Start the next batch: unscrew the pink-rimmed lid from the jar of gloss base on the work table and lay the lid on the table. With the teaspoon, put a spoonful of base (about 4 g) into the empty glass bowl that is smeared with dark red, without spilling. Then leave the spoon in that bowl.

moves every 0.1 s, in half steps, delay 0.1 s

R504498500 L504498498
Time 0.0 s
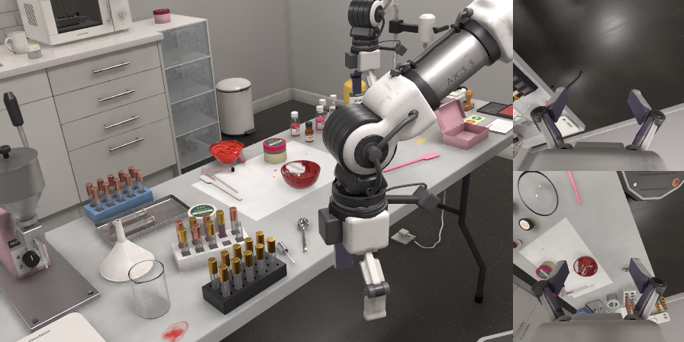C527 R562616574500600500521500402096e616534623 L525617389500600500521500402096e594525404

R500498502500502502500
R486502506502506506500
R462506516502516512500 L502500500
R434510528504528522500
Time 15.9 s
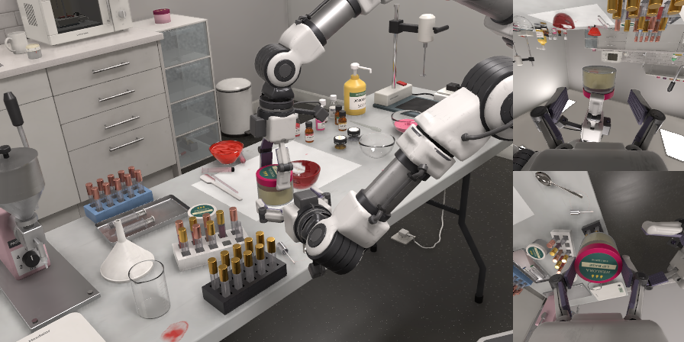C527 R500619480490599496538500407070e573528506 L505624467471514595404500471096e580564419

L488506542
L484508554500500502500
L484508556
L488506548
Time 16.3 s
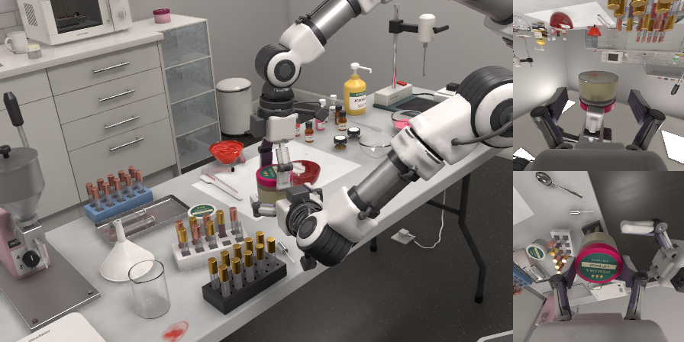C527 R500619481490599496538500407070e573528506 L501626477471514595404500471096e580570424

L494502534
L498500518
L502498506
hold
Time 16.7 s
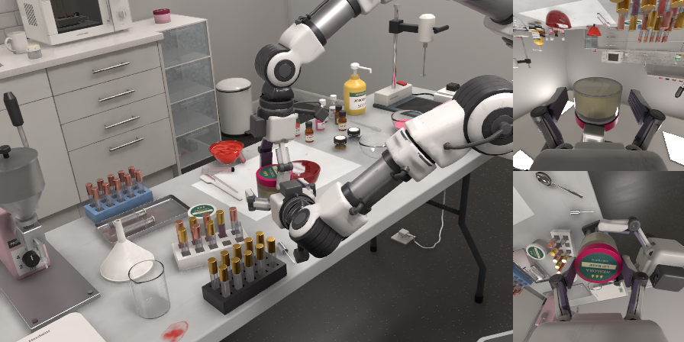C527 R500619481490599496538500407070e573528506 L500627481471514595404500471096e580573427

hold
L504498500
L504498500500500500462
hold
hold
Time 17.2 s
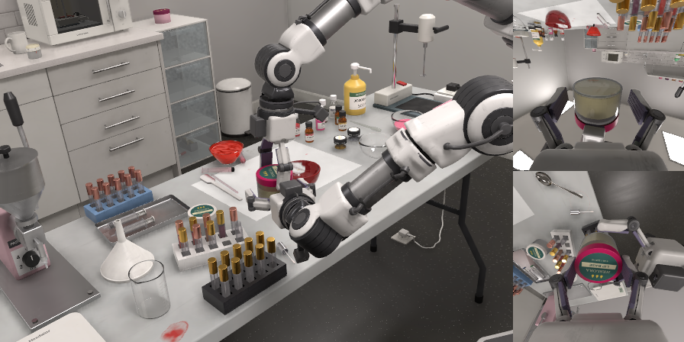C527 R500619481490599496538500407070e573528506 L500627481471514595404500471089e580573427

hold
hold
hold
hold
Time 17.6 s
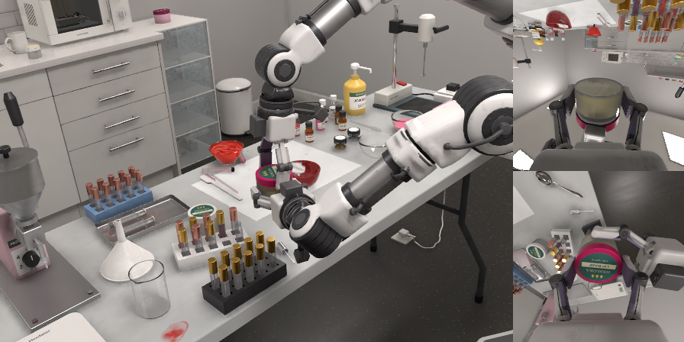C527 R500619481490599496538501407070e573528506 L500627481471514595404500471069e580573427

hold
R506498498500500498514
hold
R504498500
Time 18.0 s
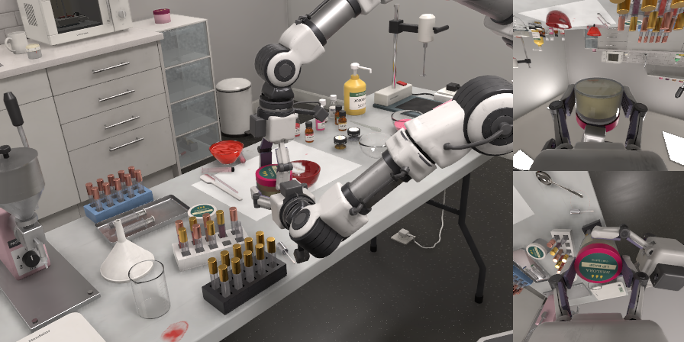C527 R500619480491599496538500407084e573528506 L500627481471514595404500471069e580573427

hold
hold
hold
R504496500500500496500
R504494500502500492500
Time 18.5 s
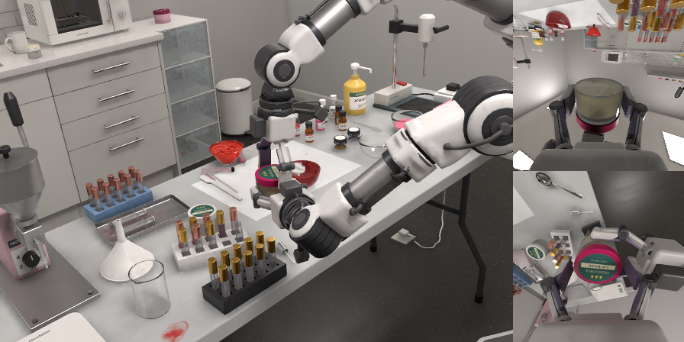C527 R500619481491600496538500407085e572529506 L500627481471514595404500471069e580573427

R502492500504500490500
R502494500504500490500
R502494500504500492500
R504496500502500494500
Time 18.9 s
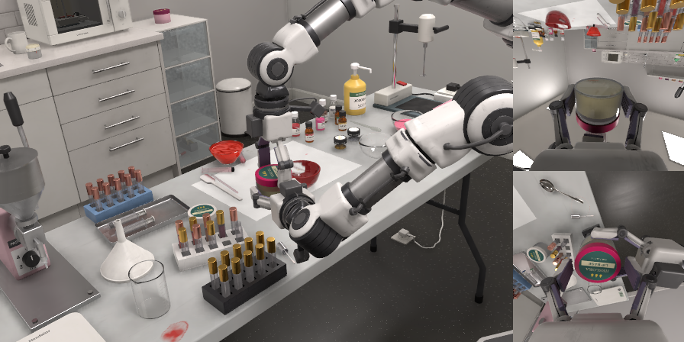C527 R500618480498600499538500407085e570532506 L500627481471514595404500471069e580573427

R504496500
hold
hold
R504498500502500500474
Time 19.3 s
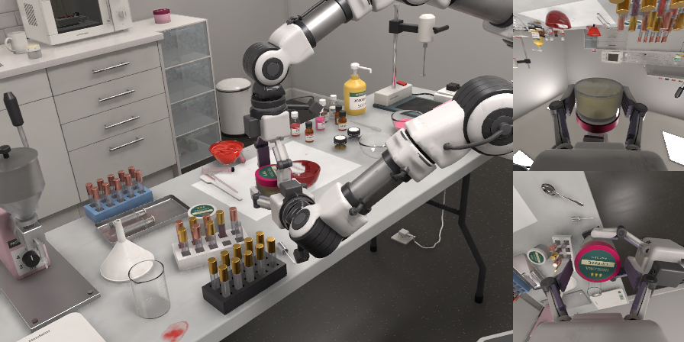C527 R500617480500600499538499407085e570533506 L500627481471514595404500471069e580573427

hold
R504498500500500500500
hold
hold
